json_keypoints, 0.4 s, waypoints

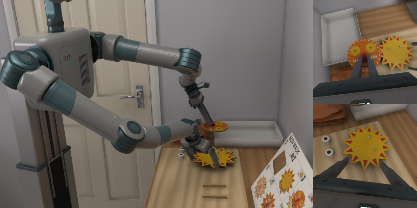R 553 320 47, 13 49 -86, 97 -25 0, 128. L 512 571 142, 44 8 -89, 19 -98 0, 19. Base. Camera 968 -1095 861, -39 86 -33, 92 40 -5
{"right": {"points": [537.5, 260.8, 150.6, 481.3, 338.3, 47.2, 624.3, 301.3, 47.3]}, "left": {"points": [458.8, 561.3, 249.5, 515.7, 552.1, 142.5, 508.5, 590.0, 142.4]}, "base": [0.0, 0.0, 0.000]}

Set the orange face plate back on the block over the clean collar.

{"right": {"points": [528.9, 180.5, 210.6, 472.4, 258.1, 107.4, 615.5, 221.2, 107.2]}, "left": {"points": [458.9, 560.0, 250.2, 515.3, 554.1, 143.2, 509.2, 585.7, 143.1]}, "base": [-0.1, 0.1, 0.000]}
